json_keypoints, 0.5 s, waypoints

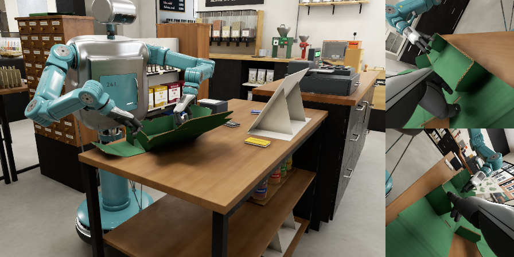R 531 -168 43, 20 5 -98, -1 100 5, 0, tips 63 97 79, 23 69 99, 5 72 105. L 544 108 43, 20 19 -96, -6 98 19, 16, tips 15 -25 124, 15 -68 125, 7 -44 71. Base. Camera 1520 -668 425, -73 61 -30, 64 77 0
{"right": {"points": [506.9, -173.5, 160.2, 531.0, -177.6, 42.3, 530.9, -157.6, 43.3], "thumb": [63.1, 96.9, 79.4], "index": [22.6, 68.7, 99.2], "middle": [4.6, 72.3, 104.8]}, "left": {"points": [519.6, 84.4, 157.8, 542.9, 125.6, 46.1, 545.0, 90.0, 39.3], "thumb": [14.8, -24.6, 123.9], "index": [15.2, -68.3, 125.3], "middle": [6.6, -43.7, 71.0]}, "base": [0.0, 0.0, 0.000]}

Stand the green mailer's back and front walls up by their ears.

{"right": {"points": [503.4, -171.2, 143.4, 528.5, -180.2, 25.9, 528.2, -160.2, 26.0], "thumb": [69.3, 90.9, 83.0], "index": [23.6, 71.7, 102.2], "middle": [5.5, 72.0, 105.4]}, "left": {"points": [521.5, 85.3, 185.5, 543.8, 127.3, 73.8, 545.9, 91.7, 66.8], "thumb": [14.7, -24.7, 123.9], "index": [14.9, -68.1, 125.3], "middle": [6.6, -43.6, 73.9]}, "base": [0.1, -0.3, -0.001]}
